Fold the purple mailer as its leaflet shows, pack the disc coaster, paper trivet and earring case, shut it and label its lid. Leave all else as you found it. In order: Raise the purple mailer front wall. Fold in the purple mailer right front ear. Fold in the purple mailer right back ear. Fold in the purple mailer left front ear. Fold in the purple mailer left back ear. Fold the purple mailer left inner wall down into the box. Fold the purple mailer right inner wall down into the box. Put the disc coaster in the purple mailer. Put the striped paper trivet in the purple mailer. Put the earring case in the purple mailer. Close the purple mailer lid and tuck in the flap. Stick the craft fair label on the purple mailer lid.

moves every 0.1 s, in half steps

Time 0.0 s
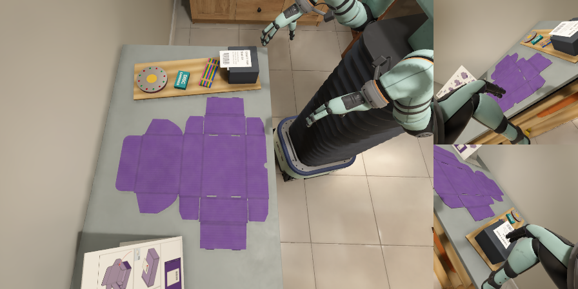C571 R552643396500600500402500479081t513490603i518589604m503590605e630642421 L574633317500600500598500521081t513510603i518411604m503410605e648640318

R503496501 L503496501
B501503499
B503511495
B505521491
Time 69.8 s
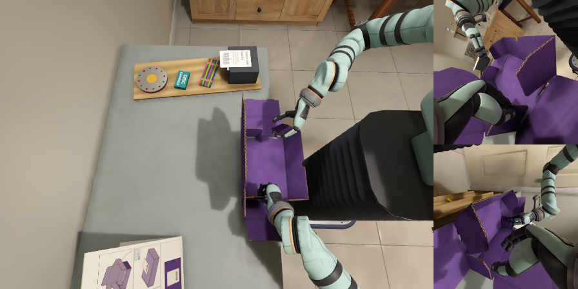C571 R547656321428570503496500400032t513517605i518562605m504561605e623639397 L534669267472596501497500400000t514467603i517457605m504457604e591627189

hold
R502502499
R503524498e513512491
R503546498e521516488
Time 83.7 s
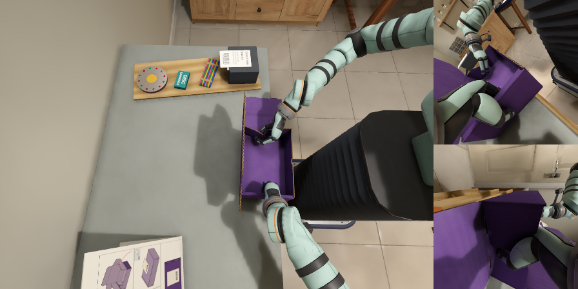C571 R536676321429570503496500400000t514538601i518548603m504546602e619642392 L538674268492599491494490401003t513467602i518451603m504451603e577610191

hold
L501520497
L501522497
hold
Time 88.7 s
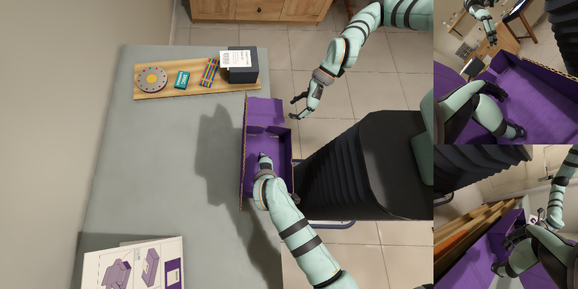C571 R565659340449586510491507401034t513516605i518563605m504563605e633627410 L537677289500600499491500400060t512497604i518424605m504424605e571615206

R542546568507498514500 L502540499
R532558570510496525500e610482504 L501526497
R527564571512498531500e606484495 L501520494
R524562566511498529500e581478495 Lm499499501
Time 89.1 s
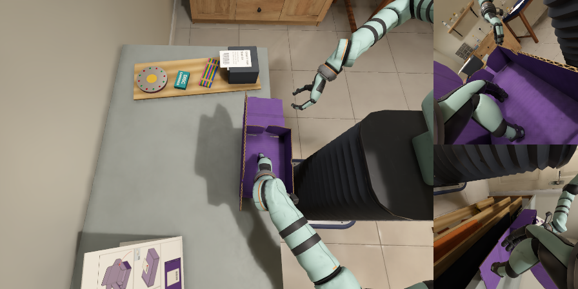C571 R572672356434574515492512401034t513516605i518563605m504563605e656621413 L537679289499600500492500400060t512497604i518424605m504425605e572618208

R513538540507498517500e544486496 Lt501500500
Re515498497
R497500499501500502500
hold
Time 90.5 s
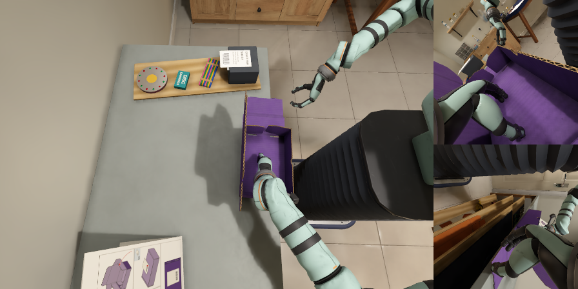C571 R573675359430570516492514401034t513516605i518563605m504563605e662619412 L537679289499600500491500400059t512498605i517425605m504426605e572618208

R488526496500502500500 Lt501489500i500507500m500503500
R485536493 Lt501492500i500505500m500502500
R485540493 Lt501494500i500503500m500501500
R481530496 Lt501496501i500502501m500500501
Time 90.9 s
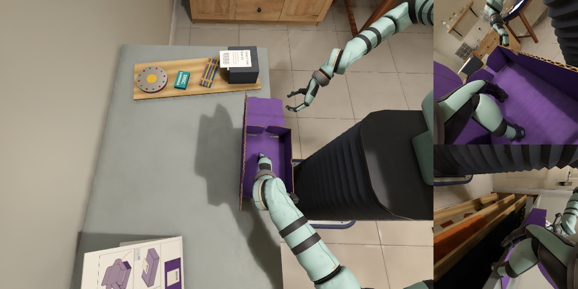C571 R570681359430570516491514401034t513516605i518563605m504563605e659624410 L537679289499600500491500400060t512498604i517425605m504426604e572618208

R470512499
R467494501499502498500 Lt500497501i500501501
R473478499496502498500 Lt500498500
R481464496494500499500 Lt501494500i500504500m499501500
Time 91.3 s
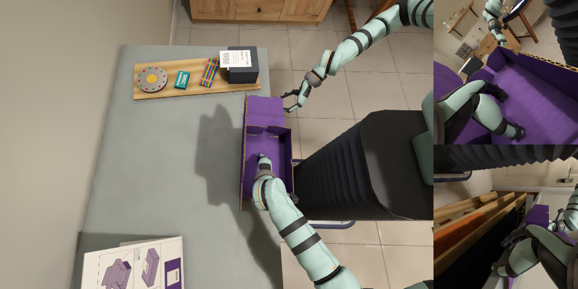C571 R564682359430570516490512401034t513516605i518563605m504563605e654625410 L537679289499600500492500400059t512497605i517425606m504425605e572617208

R488450494492500498500 Lt501488500i500507500m499503500
R492440489485500496500e486470522 Lt501485500i500509500m500504500
R491438480476500490500e477464526 Lt501488500i500507500m500503500
R488440472470500485500m499499500 Lt501491500i501506500m500502500
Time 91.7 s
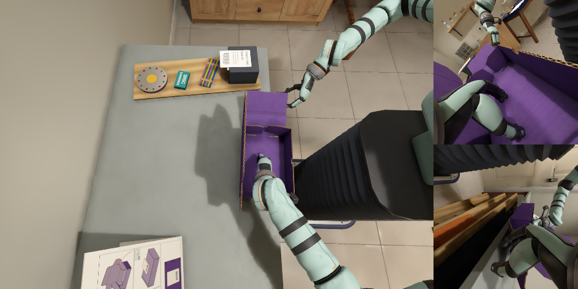C571 R563673357432573509491504400034t513516605i518563605m504563605e650619415 L537679289499600500492500400059t512497605i517425605m504426605e572618208

R486444469467500481500 Lt501493500i501504500m500501500
R485448464466498480500 Lt501495500i501503500
R481456459465494478500m498500501e450476513 Lt500496500i501502500m500500501
R478464457466492475500e451498500 Lt500497501m500499501
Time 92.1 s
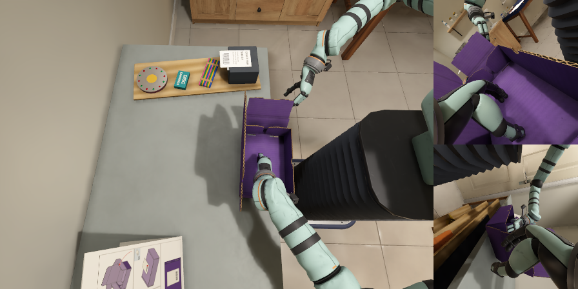C571 R560661348445583486491478403034t513516605i518563605m503562605e639611420 L537679289499600500492500400059t513497604i517425605m504426604e572618208

R473470458466492472500m499501500 Li500501501
R467476460469490470500m500501500 Lt500498501
R461480459472488471500 Lt500498500
R460488457478486472500 Lt500497500i500502500
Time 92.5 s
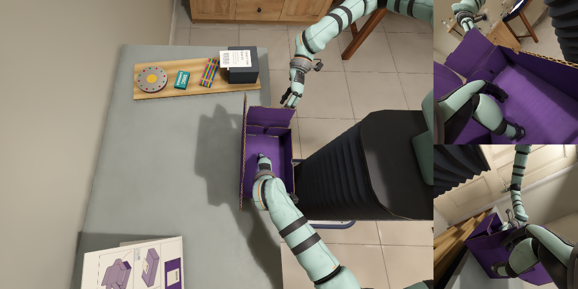C571 R554656339466586463491458410034t513516605i518563605m503562606e627616416 L537679289499600500492500400059t513497605i517425605m504426605e572617208

R463500457485486474500m501501500 Lt500492500i500505500m500501500
R470510460491488477500 Lt500490500i500506500
R476518466498490480500m501502500 Lt500493500i500504500
R483522473505492482500 Lt500495500i500503500
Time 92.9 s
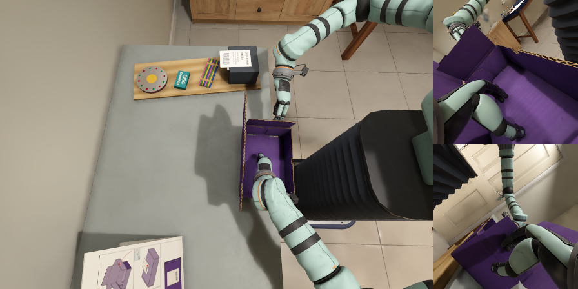C571 R548657331484587453492452413034t513516605i518563605m503562605e613622409 L537679289500600500492500400059t513497605i517425605m504426605e572617208

R488522479509492484500m500502500 L503520493500500500500t500496500i500502500m500500501
R491522484511494488500 Lm500499501
R495522489511498495500i500503501 Lt500497501i500501501
R498518494509500499500
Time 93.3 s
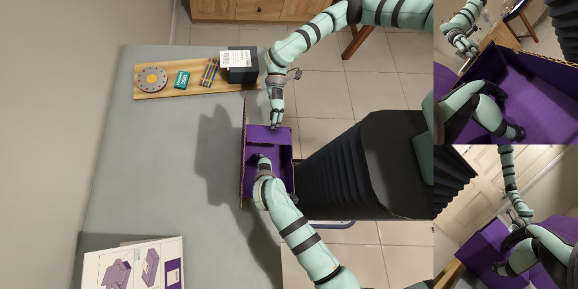C571 R546662327496590458492457410035t513516605i518563605m504564605e606621406 L537679289499600500492500400059t512497604i517425605m504426605e572618208

Lt500498500
R499506498m499499500 Li501501500
Lt501496500i501502500
Rm499498500 Lt500497500
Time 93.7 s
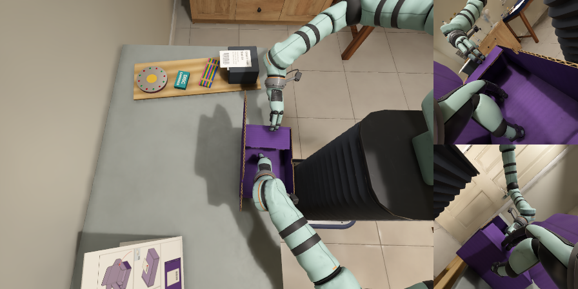C571 R546663327496591459492459409035t513516605i518563605m504564605e606621405 L537679289499600501492501400059t512497604i517425605m504426605e572618208

hold
R497500495507502500500 Lt500498500i500501500
R493494486516500499500m500497501
R492496479523498498500i500499500 Lt500499500
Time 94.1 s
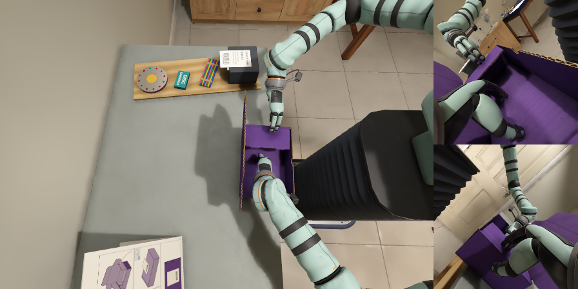C571 R545662326497593464492464407034t513516605i518563606m503562604e603619405 L537679289499600501492501400059t512497604i517425605m504426605e572618208

R494506477529500497500
R495518482534500496500
R496526488533500499500m500502501
R497532492529500499500m500502501
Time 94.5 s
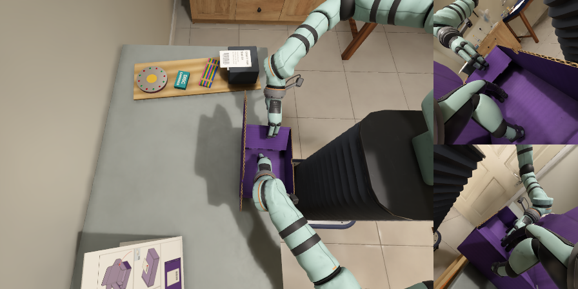C571 R544666322499599486492486401034t513516605i518563606m503562605e594614402 L537679289499600501492501400059t512497604i517424605m504426605e572618208

R494534495524502503500
R493528497518502505500t500505500i500499500m500499500
R496516498512500504500i500499500 Lt500499501
R497508499507500503500t500505500
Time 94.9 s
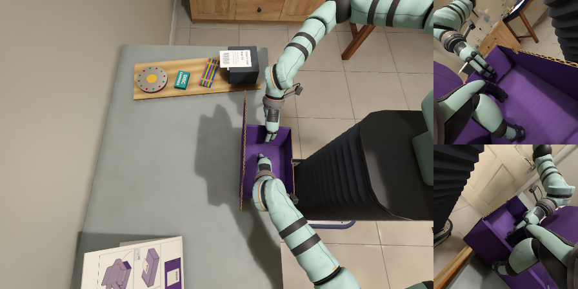C571 R543672322497600499491499400033t513518605i518563606m503563606e590614399 L537679289499600501492501400060t512497604i517424605m504426604e572618208

R498504501506500501500t500505500
R498502501506500501500t500504500
R497500499506500501500t500504500
R497500499t500506498i500494499m500496499
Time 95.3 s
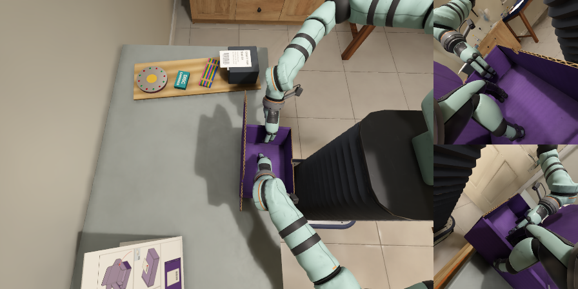C571 R543672322496600504491504400028t513523605i518563606m503563606e590614398 L537679289499600500492500400059t512497604i517425605m504426605e572617208

R497500499504500502500t502521492i499484496m500491497
R496500501504500502500t504534483i499475492m500486495
R497498499504500499500t504536480i499476491m501487495
R496498498506500501500t504536480i499477491m501488496
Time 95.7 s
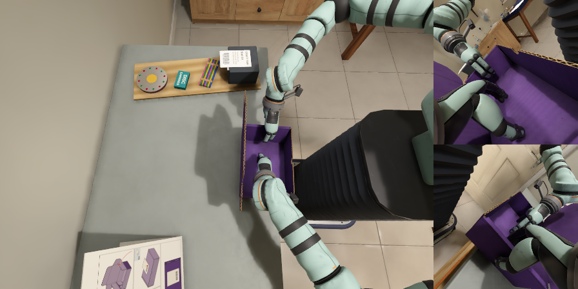C571 R543673323495600506491506401017t514527603i518557604m503557604e589613398 L537679289499600500492500400059t512497605i517425605m504426605e572617208

Ri499477491
R495496496503500501500i500479492m500491497
R495496493506500501500t505534480i501481492m500492498
R497496492t504532480m500493498
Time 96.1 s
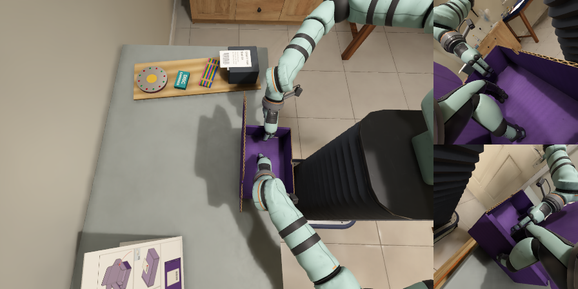C571 R542673324494599510491509401004t514533602i517549603m504550602e588612398 L537679289499600501492500400059t513499604i517426605m504427605e572618208

hold
hold
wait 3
R498500494
R498506494
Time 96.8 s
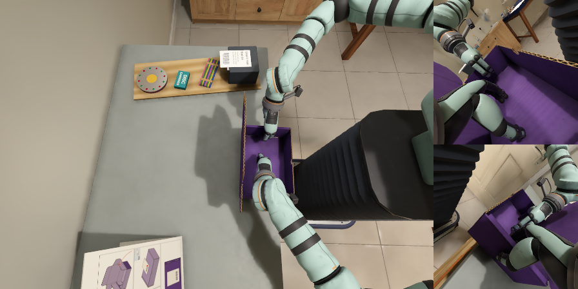C571 R542673324494599511491510401003t515533603i518549603m504550602e588612398 L537679289499600500492500400059t513499604i517426605m504427605e572618208

R500510493t502532480i499484493m500493496
R498514494
R498518494
R501520494t504533480m500495499
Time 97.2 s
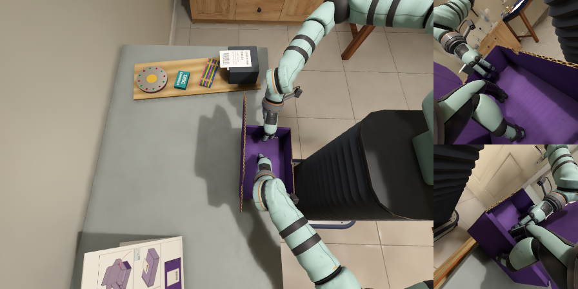C571 R542674324493599511491510401003t515532603i524547603m504548601e588613397 L537679289499600500492500400059t512498604i517426605m503427605e572618208

R501520494
R501520494 L502520496
R502522496
hold
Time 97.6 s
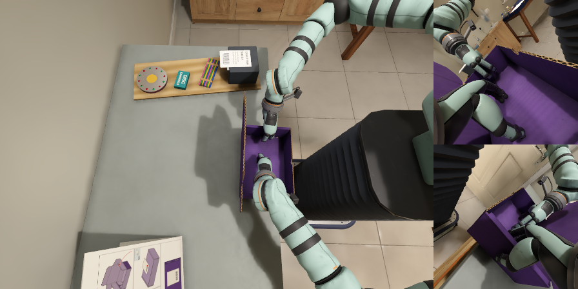C571 R542674323493599511491510401003t515531603i524546602m504548602e588613397 L537679289499600500492500400059t512498604i517426605m503427605e572618208

R501522497
hold
hold
hold
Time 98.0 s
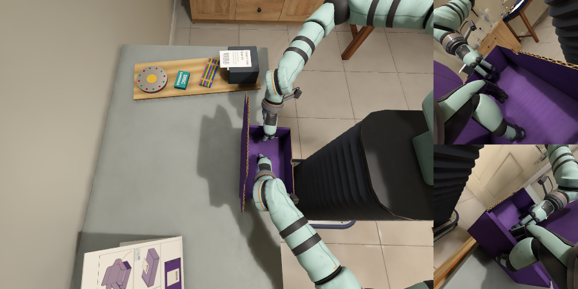C571 R542675323493599511491510401003t515531603i524546602m504548602e588614397 L537679289499600500492500400059t512498604i517426605m503427605e572618208

R501514497 L502478496
R499504498500500500500 L501438497
R499494498 L497410499t501500500i501499500m500498500
R502484499 L502404499
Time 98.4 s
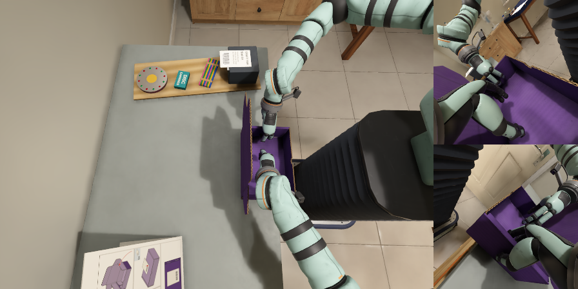C571 R541674323494599511490510401003t515532603i525547603m504549603e588613397 L536665289499600500492500400059t513497605i518425605m504425605e570611205

R505480497498498501500t504533479m500493497 L504424495
L504464495
Rt505532480m500491496
L503498501
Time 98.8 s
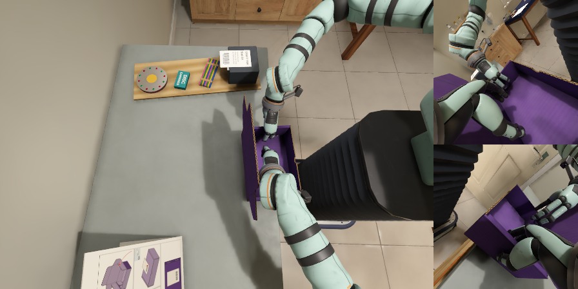C571 R541672323493599510491509401003t514533603i525547603m504550603e588612398 L537658288499600500492500400060t513497605i518425605m504424605e568606202

hold
R502496499 L502496499
R503488498 L503478493
R503480498497498499500 L504454488500498500500
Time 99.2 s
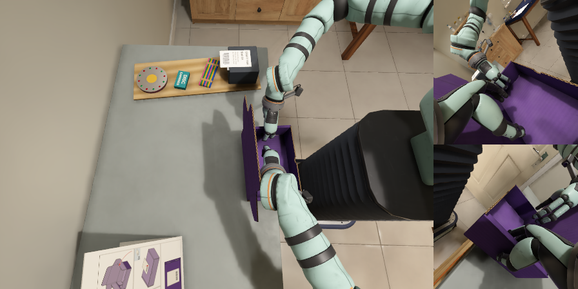C571 R541670323493599510491509401003t514533603i525547603m504550603e588611398 L537655288500600500492500400060t513497605i518425605m504424605e568605202

R502476492488494501500 L503454466500490500500
R500478486481492501500 L502468436500480500500
R499486488484492501500m500490494 L501478414502476499500
R501494494493496500500 L501484407501476497500
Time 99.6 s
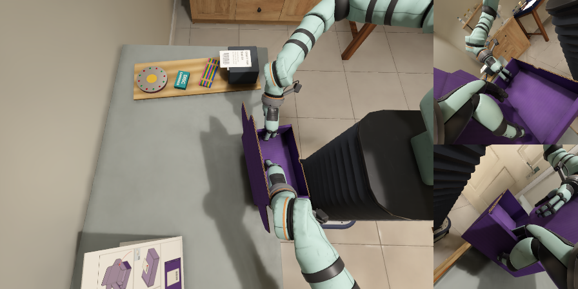C571 R541667321492600499496499400003t513534602i525547603m504552604e589612399 L536648275499600501505501400060t513497605i518425605m504424605e573599189

L500484405499474498500
R502498499t507530481i492485492m500488494 L499486408499474498500
L499486408500476500500
L500486410500476500500
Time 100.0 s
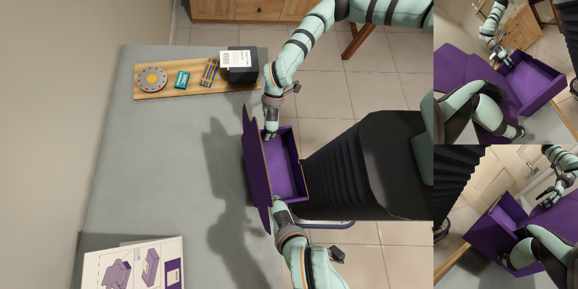C571 R541667320493600498496498400004t512535602i520549603m504552603e589612399 L536645252499600501527501404060t513497605i518425605m504424605e584593174

Rt508529482i496481490 L501488438499482498500
L500494476
L501498497
hold
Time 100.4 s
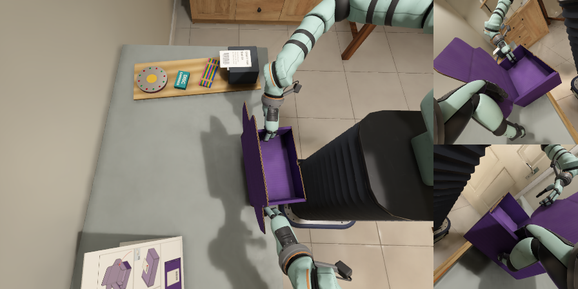C571 R541667320493600498496498400004t512535602i519549603m504552603e589612399 L536644246500600500532500405060t513497605i518425605m504424605e589590170

hold
hold
hold
R506498501 L504498499
R508498502 L506496501
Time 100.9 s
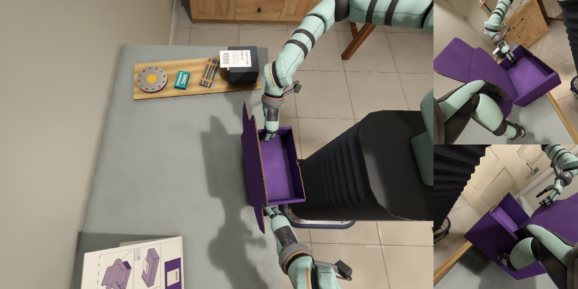C571 R541667320493600498496498400004t512535602i519549603m504552603e589612399 L536644246500600500532500405060t513497605i518425605m504424605e589590170

hold
L503498501
Rt508528483m500487493
hold
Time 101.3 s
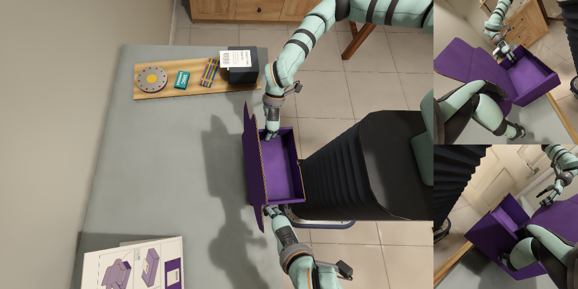C571 R542667321493600498496498400004t512534602i519549603m504552603e590612400 L536644246500600500532500405060t513497605i518425605m504424605e590590170

B504500500
B516500500
Rm502489494 B530499499
B541498499
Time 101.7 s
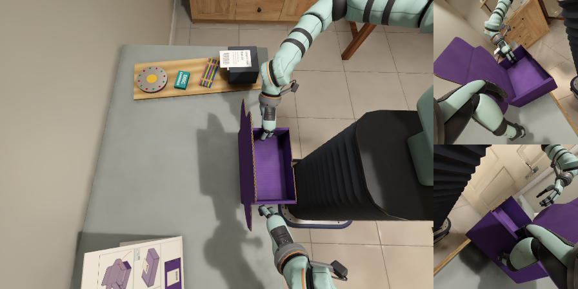C571 R536666321492600499496498400003t512534602i519549603m502551603e583612400 L531643246499600500532500405060t513497605i518425605m504424605e582590170

B549499499
B552499499
B548498499
B541499499
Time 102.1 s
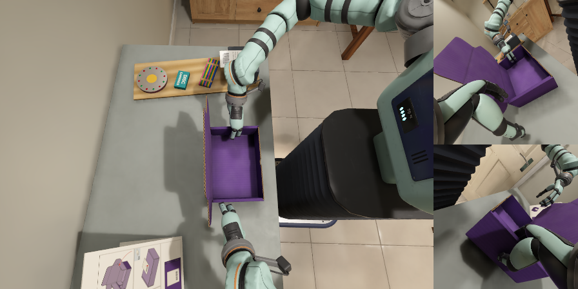C571 R512668323493600498496498400003t512534602i519549603m503551603e561612401 L506645248501600500532500405060t513497605i518425605m504424605e560590172

Rt507528484 B529499499
B514499499
hold
hold
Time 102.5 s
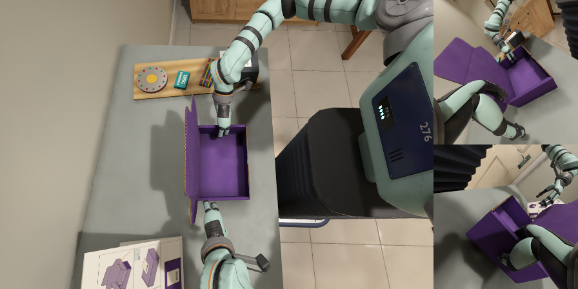C571 R505667323493600498496498400004t512534602i519549603m503551603e554612403 L499645249501600500531500405060t513497605i518425605m504424605e553590172

hold
hold
hold
hold
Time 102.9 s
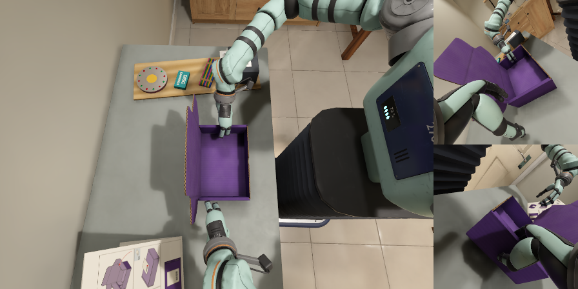C571 R505667323493600499496498400004t512534602i519549603m503551603e554612402 L499644249500600500531500405060t513497605i518425605m504424605e552590173

hold
R506494501t506527484
hold
hold
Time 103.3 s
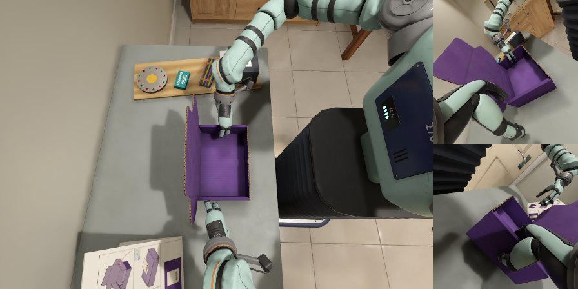C571 R506667324493600498496498400003t512534602i519549603m503551603e554612402 L500644249500600500531500405060t513497605i518425605m504424605e552590172

R501512502510500500500
R502532506522500500500
R503532505520502501500
R501522502t505525487i498483491m501490495
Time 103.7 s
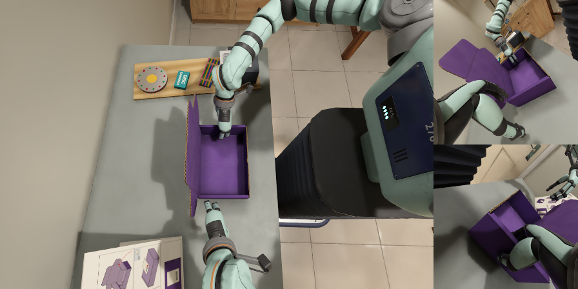C571 R505673325493599510495509401003t513534603i518549603m503550602e552612400 L499644249500600500531500405060t513497605i518425605m504424605e552590172

R503510501t502512495i499492497m500496498
R503502501t500501500i499501501m500501501
Rt499500499i499502501m500502501
Rt500500499i499503500m500503500
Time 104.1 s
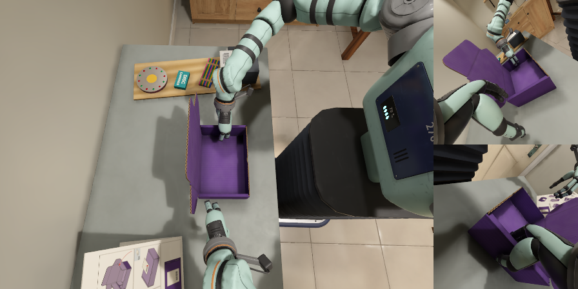C571 R506674325493599510495510401007t512531603i519550604m503551603e552613399 L499644249500600500531500405060t513497605i518425605m504424605e552590172

Rt500500499i500503500m500503500
Rt500498499i500504500m500504500
Rt500488501i499510501m500509502
Rt500487501i499509501
